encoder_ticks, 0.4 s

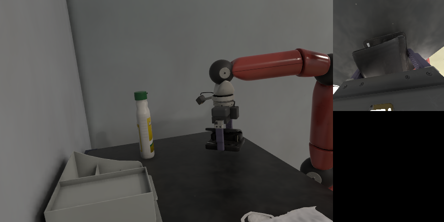R joints 30 -9 47 98 7 88 29, 376 146 48, -1 0 -100, -21 -98 0, 99. Torso joints 181. Camera 330 961 348, 27 -94 -22, -96 -26 -10
2386,1946,2582,3162,2124,3055,2378,99,181

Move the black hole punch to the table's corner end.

2417,2027,2533,3120,2062,3041,2304,89,181
